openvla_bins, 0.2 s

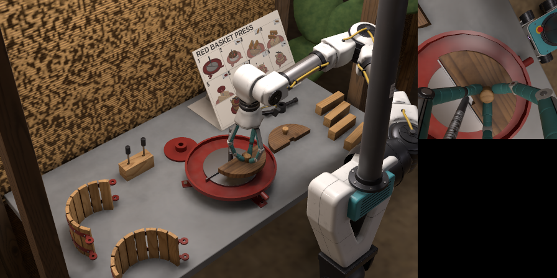R 120 57 1879, 2 75 66, -35 63 -70, 16, tips 0 -15 199, 12 7 199, -13 8 199. Base. Camera 1422, -1 -75 -66

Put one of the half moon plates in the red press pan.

124 131 130 128 127 127 3 128 128 128 128 128 128 128 128 128 128 128 128
